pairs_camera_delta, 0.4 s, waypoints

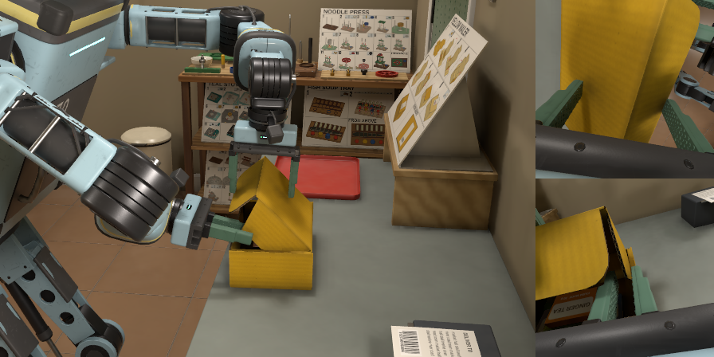R -38 96 1165, 97 24 1, -8 38 -92, 18. L -10 17 1244, -6 93 37, -100 -8 4, 98. Base. Camera 610, 1 -93 -36

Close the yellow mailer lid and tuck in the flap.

R: position x=-50 y=-3 z=-17 | L: position x=+3 y=+6 z=+1 rotation rx=+0.0 ry=-0.5 rz=+1.4 grip=-15 | base forward=+0 left=+0 turn_left=+0.0
